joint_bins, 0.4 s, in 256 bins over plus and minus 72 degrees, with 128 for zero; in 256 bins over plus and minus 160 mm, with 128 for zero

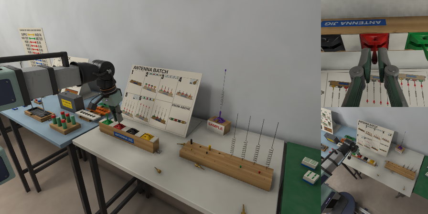R joints -86 88 58 63 0 -76 -5, 96 625 99, 1 20 -98, -100 -1 -1, 10. Torso joints 652. Base. Camera 665 128 476, -52 75 -41, 83 56 -2

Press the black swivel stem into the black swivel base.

128 130 128 128 128 126 128 63 128 128 128 128
